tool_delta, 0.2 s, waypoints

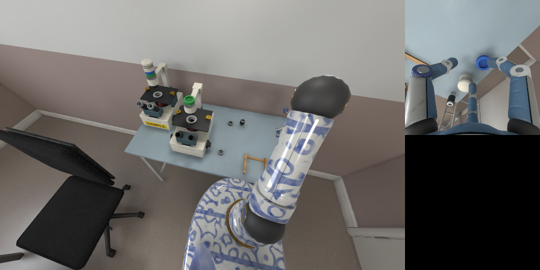R 457 617 411, -1 100 1, 99 1 -15, 63, tips 0 -39 146, 34 20 146, -35 20 146. Base. Camera 717, 0 83 56, 100 0 0

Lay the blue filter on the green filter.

R502534521499499509499t500500500i501500500m500500500 B500500500
